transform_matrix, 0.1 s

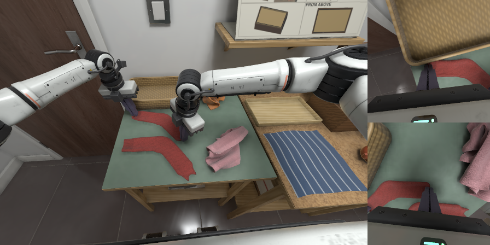R 455 -35 814, 9 4 -100, -88 -46 -10, 2. L 607 180 815, 10 -12 -99, -13 -99 10, 2. Base. Head -5 50. Camera 144 -7 1274, 64 -6 -76, -9 -100 0
right matrix: 0.459 -0.884 0.085 0.455 -0.888 -0.457 0.045 -0.035 -0.001 -0.096 -0.995 0.814; gripper: 0.002
left matrix: 0.986 -0.130 0.104 0.607 -0.118 -0.986 -0.115 0.180 0.117 0.101 -0.988 0.815; gripper: 0.002
base: 0.000 0.000 0.000
head: -0.088 0.873

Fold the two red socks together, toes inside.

right matrix: 0.459 -0.883 0.094 0.462 -0.888 -0.457 0.044 -0.032 0.004 -0.103 -0.995 0.810; gripper: 0.000
left matrix: 0.986 -0.131 0.100 0.607 -0.118 -0.986 -0.122 0.174 0.115 0.108 -0.988 0.812; gripper: 0.000
